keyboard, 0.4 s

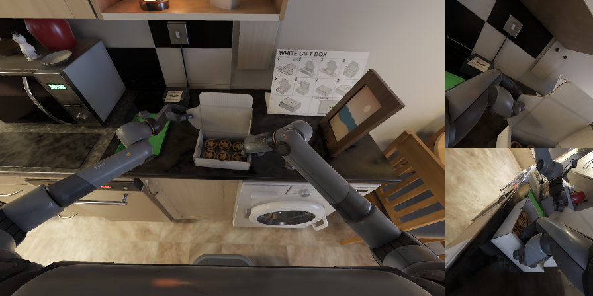R 112 543 389, -1 94 33, -99 -5 11, 3, tips 16 39 122, 25 59 124, 6 60 124, -14 43 56. L -130 433 503, 94 28 21, 21 2 -98, 0, tips 17 -39 123, 24 -52 124, 6 -53 124, -14 -43 56. Base. Head 1 52. Camera 590, 0 79 61, 100 0 0

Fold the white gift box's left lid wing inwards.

R> x3 L> d4 r4 s15 q16 l1
